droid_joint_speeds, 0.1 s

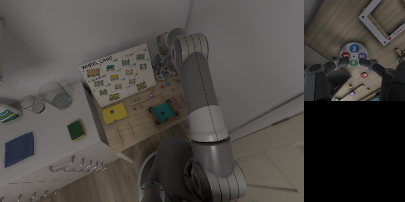R joints -32 63 -3 67 -12 58 106, 657 342 36, 0 0 -100, -5 -100 0, 24, tips 0 -25 158, 30 125 157, 0 22 160, -30 125 157. Torso joints 830. Base. Head 20 62. Camera 0 179 860, 44 16 -88, 35 -94 0

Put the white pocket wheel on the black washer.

[0.00, 0.04, 0.00, -0.02, 0.01, -0.03, 0.01, 0.84, 0.000, -0.011, -0.005, 0.000, 0.000, 0.000, 0.000, 0.015, 0.000, 0.000, 0.000, 0.000, -0.001, 0.000, 0.000, 0.00, 0.00, 0.00]
